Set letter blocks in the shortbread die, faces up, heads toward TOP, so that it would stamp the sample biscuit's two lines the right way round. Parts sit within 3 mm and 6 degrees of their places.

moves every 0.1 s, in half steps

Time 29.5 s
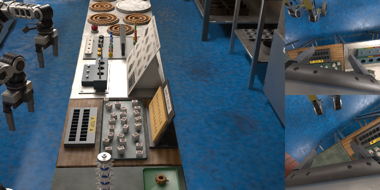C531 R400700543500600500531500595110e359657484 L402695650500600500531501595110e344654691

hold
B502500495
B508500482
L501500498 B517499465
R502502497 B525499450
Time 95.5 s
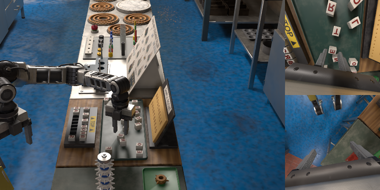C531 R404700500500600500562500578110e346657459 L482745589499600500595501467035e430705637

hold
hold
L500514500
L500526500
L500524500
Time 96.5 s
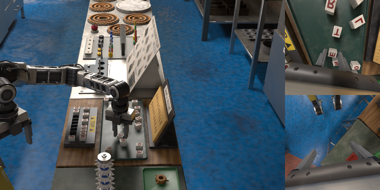C531 R404700500500600500562500578110e346657459 L482750589500600500595500467026e430706638

hold
hold
L500494500
L500472500
L499448502
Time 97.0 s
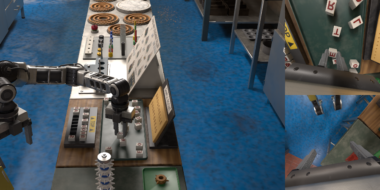C531 R404700500500600500562500578110e346657459 L482746589500600500595500467025e430705638

L490446508500498500500
L479458517500494500500
L458480532500488500500
L439494545500482500500
L429500553500482500500
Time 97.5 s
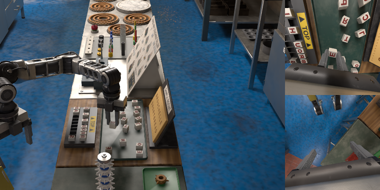C531 R404700500500600500562500578110e346657459 L472739597501600500597499477025e425696648

L424498554500482500500e432346570
L416500558499478502500e424340547
L410502567498474503500e407356535
L413504566499476502500e409390522
L420502559499478502500
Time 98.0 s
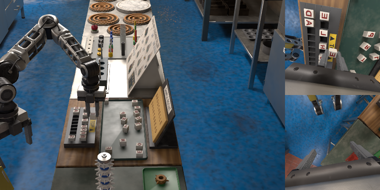C531 R404700500500600500562500578110e346657459 L450739613501600500600499497025e404659660

L440502544499484502500
L461502529500490500500
L480504515500494500500
L493506507
hold
